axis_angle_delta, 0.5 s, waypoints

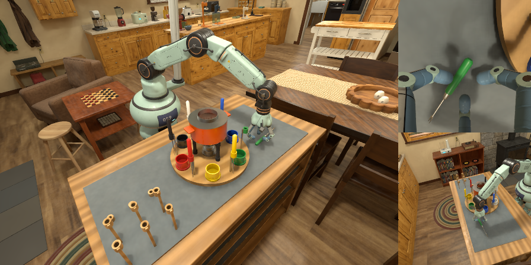R 599 190 40, 0 1 -100, -100 -7 0, 38, tips 0 -27 133, 23 14 132, -23 14 133. Base. Camera 973 -476 639, -62 49 -61, 65 75 -6

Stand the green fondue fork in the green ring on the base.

position: 0.0 0.1 -2.8; rotation: -0.99 0.13 -0.07 0.5; gripper: 3.8; thumb: 0.0 0.0 0.0; index: 0.0 0.0 0.0; middle: 0.0 0.0 0.0
base: 0.0 0.0 0.0
